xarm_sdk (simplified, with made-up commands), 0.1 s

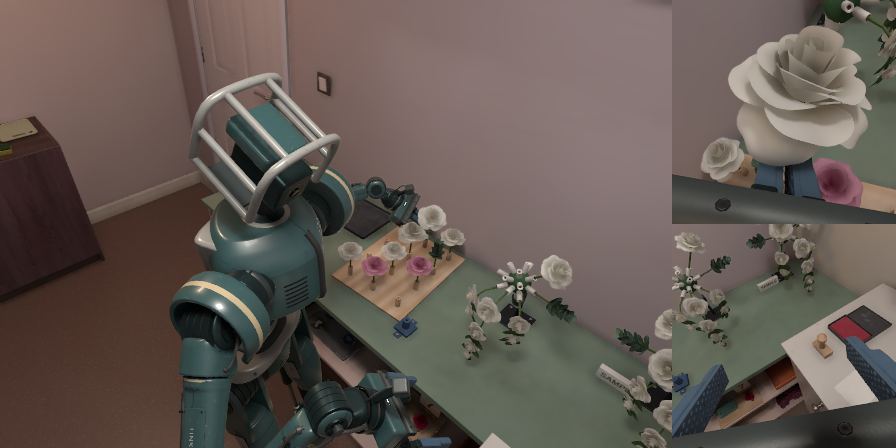R 439 -176 412, 63 59 -51, 68 -73 0, 110. L 283 535 270, 85 12 -51, -13 -89 -44, 4. Base. Camera 451 -627 1147, -31 73 -61, 92 40 2
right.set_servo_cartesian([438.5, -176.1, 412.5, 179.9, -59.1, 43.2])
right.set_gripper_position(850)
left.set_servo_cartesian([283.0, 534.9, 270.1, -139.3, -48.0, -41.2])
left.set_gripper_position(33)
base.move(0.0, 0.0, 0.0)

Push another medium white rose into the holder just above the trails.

right.set_servo_cartesian([438.6, -176.1, 412.4, 179.9, -59.1, 43.2])
left.set_servo_cartesian([335.5, 505.1, 280.4, -137.6, -43.5, -44.9])
left.set_gripper_position(2)
base.move(-0.1, 0.0, 0.0)
